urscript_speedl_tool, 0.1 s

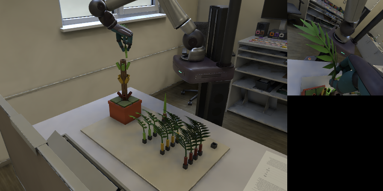R -93 294 1113, 2 100 9, 97 -4 22, 0, tips 16 37 124, 16 59 125, 7 45 63, -10 43 56, -22 42 51. Base. Camera 673, 0 45 89, 100 1 0

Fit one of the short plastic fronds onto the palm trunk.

speedl(in_tool([-0.002, -0.020, 0.015, -0.07, -0.10, 0.32]), a=5)
rq_move(255)
set_thumb([0.000, 0.000, 0.000])
set_index([0.000, 0.000, 0.000])
set_middle([0.000, 0.000, 0.000])
set_ring([0.000, 0.000, 0.000])
set_little([0.000, 0.000, 0.000])
set_base([0.000, 0.000, 0.00])
